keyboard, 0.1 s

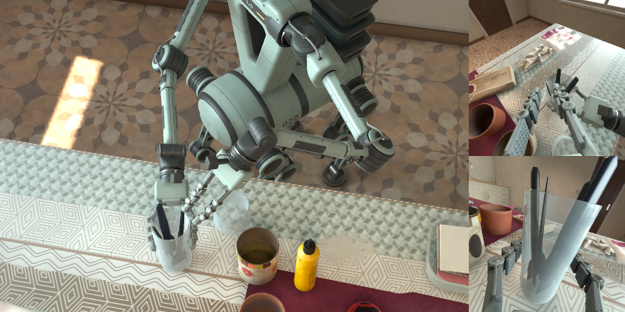R -182 1689 845, 4 18 -98, -100 0 -4, 83. L -118 1529 848, -63 67 -41, -64 -13 76, 26. Camera 1781, -2 84 55, 100 2 0

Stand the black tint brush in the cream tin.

R> x10 L> a7 f8 s5
